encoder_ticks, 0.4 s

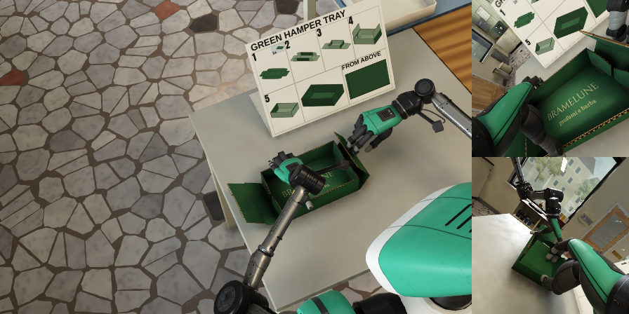R joints 59 36 -41 66 116 -81 -82, 564 -132 96, -1 48 -88, -4 88 48, 37, tips 16 25 124, 23 75 125, 6 78 125, -10 40 65, -21 39 58. L joints 54 27 -54 102 20 -85 54, 562 64 49, 0 1 -100, -100 -1 0, 96, tips 15 36 106, 21 -130 107, 4 -131 108, -12 -131 105, -30 -124 85. Torso joints 202. Base. Camera -138 341 1327, 55 -10 -83, -35 -93 -12
2723,2455,1578,2799,3373,1130,1120,37,16,25,124,23,75,125,6,78,125,-10,40,65,-21,39,58,2658,2352,1434,3209,2280,1086,2661,96,15,36,106,21,-130,107,4,-131,108,-12,-131,105,-30,-124,85,202,0,0,2048

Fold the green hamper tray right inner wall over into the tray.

2729,2432,1526,2821,3342,1186,1145,55,15,14,124,24,81,125,7,87,126,-10,40,66,-21,39,59,2657,2353,1432,3208,2276,1091,2661,96,15,34,108,21,-127,109,4,-130,109,-12,-131,105,-30,-125,83,202,0,0,2048
